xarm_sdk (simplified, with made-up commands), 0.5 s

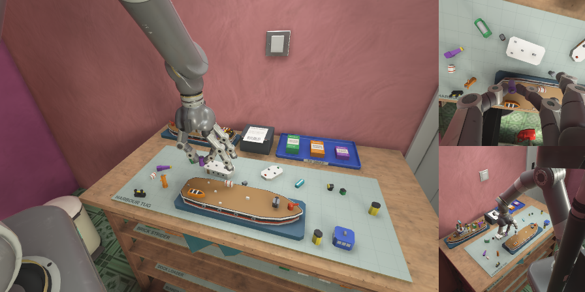R 514 188 120, 2 -2 -100, 57 -82 2, 9, tips 0 -17 174, 30 96 176, 0 16 177, -30 95 176. Base. Camera 191 -269 505, 56 64 -53, 73 -68 -5
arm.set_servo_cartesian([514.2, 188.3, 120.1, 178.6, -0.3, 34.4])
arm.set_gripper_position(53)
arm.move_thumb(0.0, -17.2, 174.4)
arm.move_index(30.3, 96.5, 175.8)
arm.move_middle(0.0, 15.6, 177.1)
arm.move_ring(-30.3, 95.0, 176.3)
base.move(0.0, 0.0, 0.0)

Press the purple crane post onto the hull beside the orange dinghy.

arm.set_servo_cartesian([501.9, 145.2, 93.8, 178.0, 0.2, 30.9])
arm.set_gripper_position(0)
arm.move_thumb(0.0, 9.8, 160.2)
arm.move_index(30.3, 95.4, 176.4)
arm.move_middle(0.0, -27.9, 150.2)
arm.move_ring(-30.3, 95.5, 175.9)
